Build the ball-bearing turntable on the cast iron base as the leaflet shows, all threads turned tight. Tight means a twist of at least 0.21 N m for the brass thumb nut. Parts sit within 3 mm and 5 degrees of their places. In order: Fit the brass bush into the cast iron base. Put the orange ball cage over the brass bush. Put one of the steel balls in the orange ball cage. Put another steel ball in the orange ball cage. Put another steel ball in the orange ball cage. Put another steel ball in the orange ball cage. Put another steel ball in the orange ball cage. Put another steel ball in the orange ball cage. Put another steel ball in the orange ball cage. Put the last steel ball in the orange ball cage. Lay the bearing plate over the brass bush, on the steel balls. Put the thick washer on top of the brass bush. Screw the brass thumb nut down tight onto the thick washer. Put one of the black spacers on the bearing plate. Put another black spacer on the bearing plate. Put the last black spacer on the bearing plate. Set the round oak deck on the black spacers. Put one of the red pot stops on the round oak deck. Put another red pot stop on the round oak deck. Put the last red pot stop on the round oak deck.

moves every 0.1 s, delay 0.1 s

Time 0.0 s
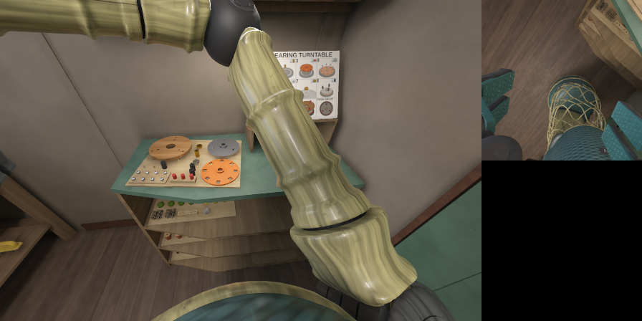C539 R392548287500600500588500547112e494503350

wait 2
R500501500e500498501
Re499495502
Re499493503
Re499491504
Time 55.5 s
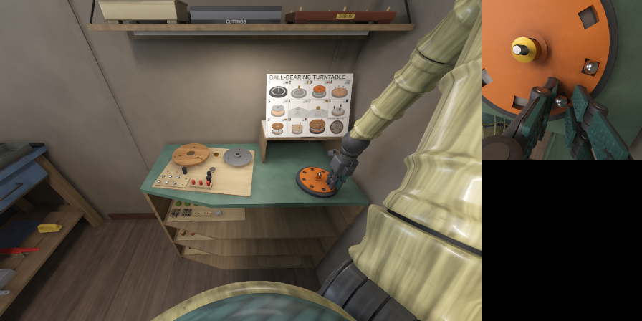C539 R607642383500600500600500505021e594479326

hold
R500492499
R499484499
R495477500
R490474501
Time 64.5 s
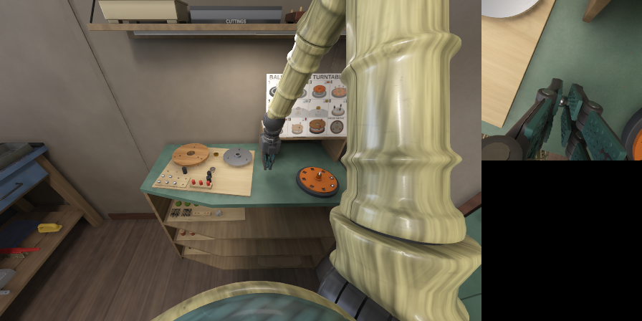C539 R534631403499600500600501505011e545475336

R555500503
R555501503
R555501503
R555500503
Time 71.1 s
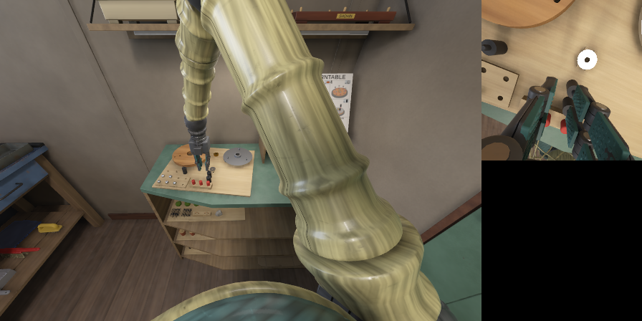C539 R451630400501600500600499499024e492484329

R446501497
R447500498
R451502498e477516498
R455504498e487516507
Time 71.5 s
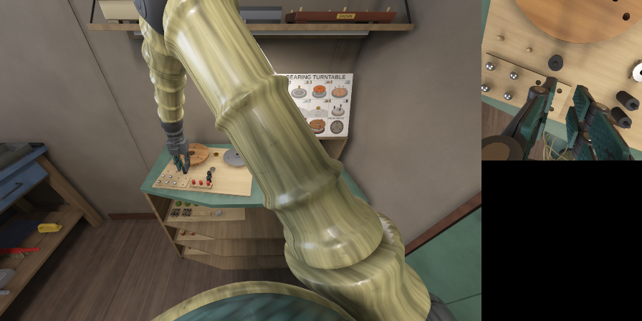C539 R428631399500600500600500498024e479491326

R464508499501501501500e491515510
R473510500e494514510
R482512499e499513513
R489512499500500500500e499511511
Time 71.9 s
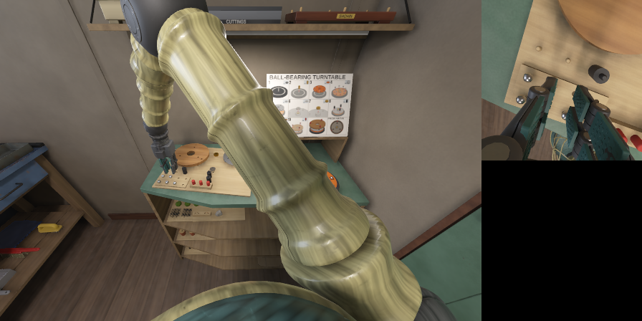C539 R413635398500600500600500497024e473498329

R496509500
R498503500
hold
hold
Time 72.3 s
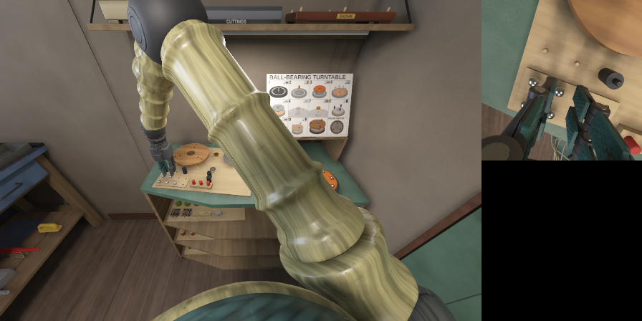C539 R411638398501600500600499497024e473501331

hold
hold
hold
R501500500
hold
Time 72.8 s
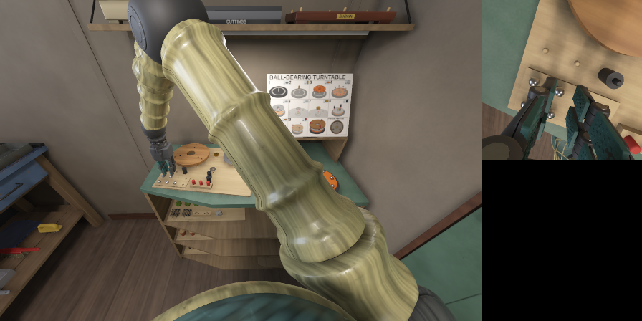C539 R411638398500600500600500497024e473501332

hold
hold
R498508499
R497516499
R498518499
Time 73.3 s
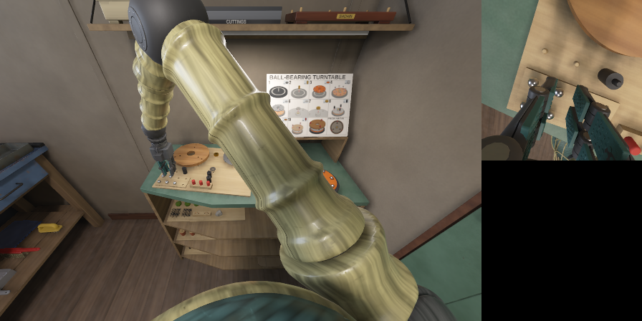C539 R411639398500600500600500497024e472502332

R499514500
R500507500
hold
R500500500
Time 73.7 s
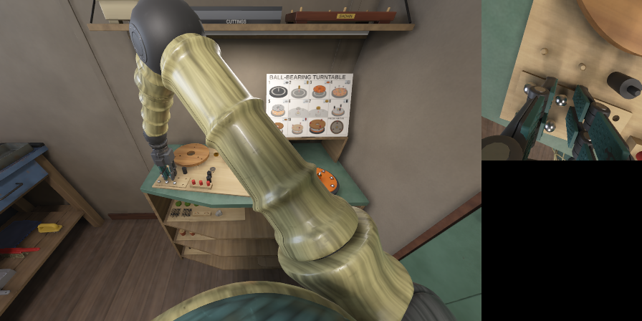C539 R410645398500600500600500498024e470505334

R500500500500500500476
hold
hold
hold
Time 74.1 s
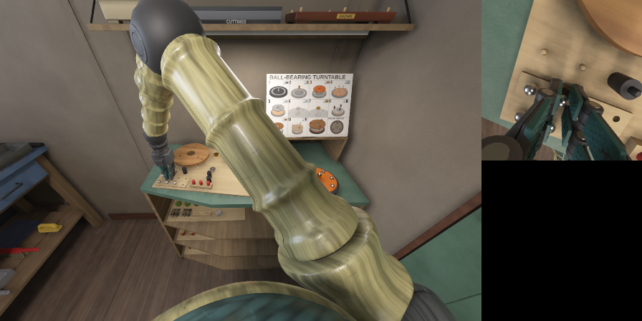C539 R410645398500600500600500498011e470505334

hold
hold
R500493499
R501485499
R505478499
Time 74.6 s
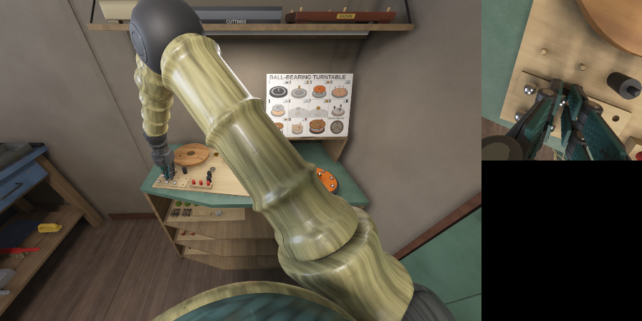C539 R410644398500600500600500498011e471505333

R510474499
R519475498
R530480495
R541487494
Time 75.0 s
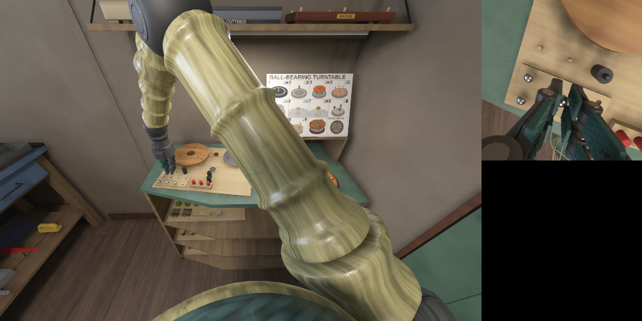C539 R415634398500600500600500498011e476497330

R549492494
R553497493
R555500493
R555501493
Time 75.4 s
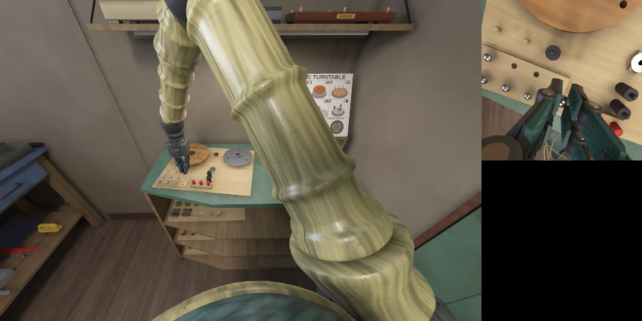C539 R435630395500600500600500498011e488487329

R555500493
R556500493
R555501493
R554501493
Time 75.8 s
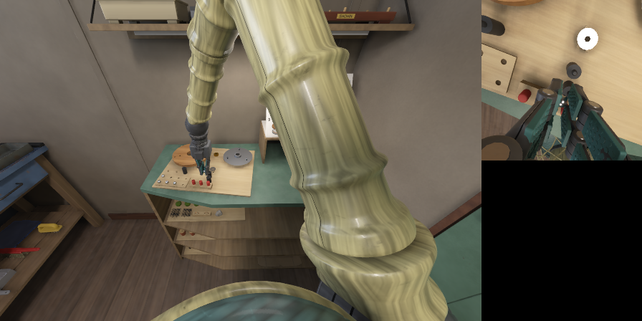C539 R460631392500600500600500497011e502479329

R555501493
R555500493
R555500493
R555500493
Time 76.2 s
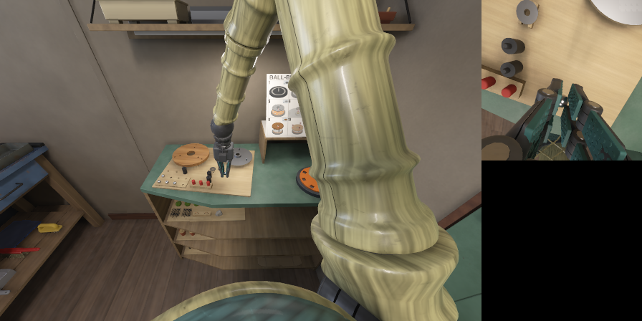C539 R484631389500600500600500498011e517474330

R555501493e538493500
R555501493e539494499
R556501494e535494497
R555500494
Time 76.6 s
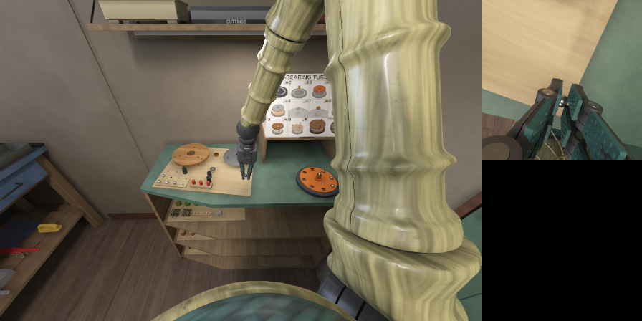C539 R508631387500600500600500497011e535471330

R554500493
R555500493
R555501493
R555501494
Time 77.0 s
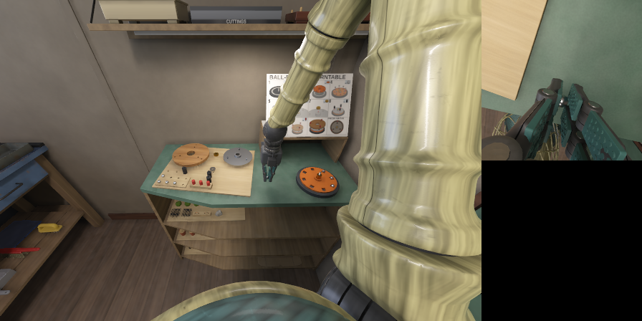C539 R533632384499600500600501497011e551469328

R555500493
R556500493
R556500494
R555500494
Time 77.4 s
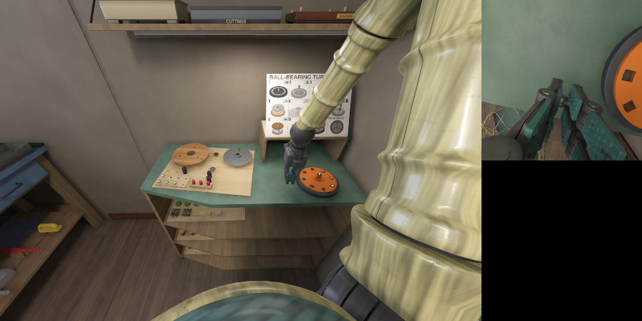C539 R557632381499600500600501497011e568469324

R555501494
R552501494
R547502495e530505491
R537504496
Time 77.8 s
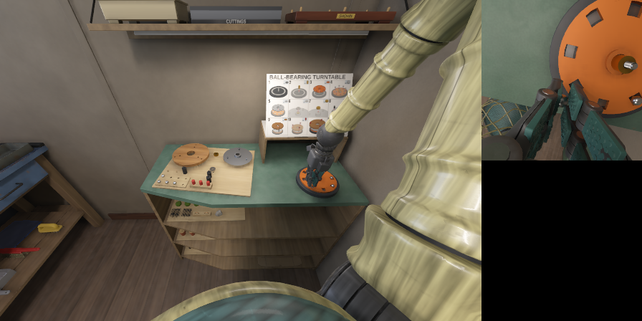C539 R580633378499600500600501497011e584470319

R529506498
R520508499
R512508499
R505505499
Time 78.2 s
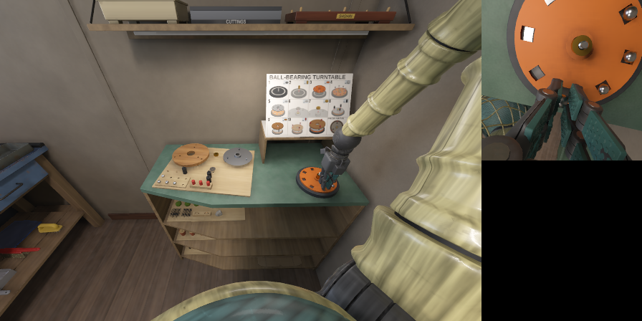C539 R594636377500600500600500497011e593473318

hold
hold
hold
hold
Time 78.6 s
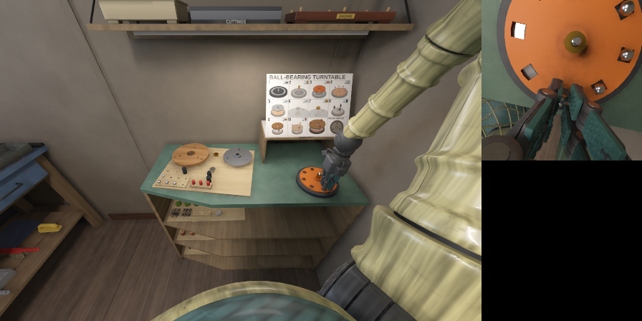C539 R595637377500600500600500497011e593474319

hold
R500507501
R500513501
R499512501
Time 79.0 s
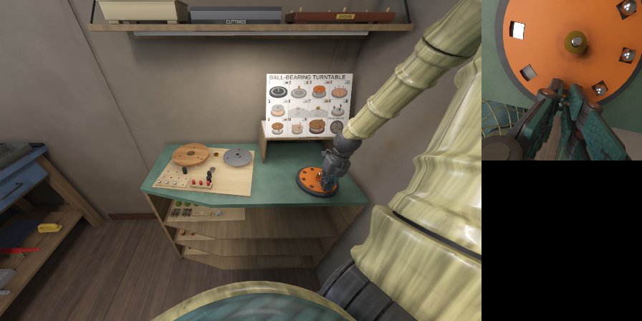C539 R595639377500600500600500497011e593475321

R499507500500500500510
hold
hold
hold
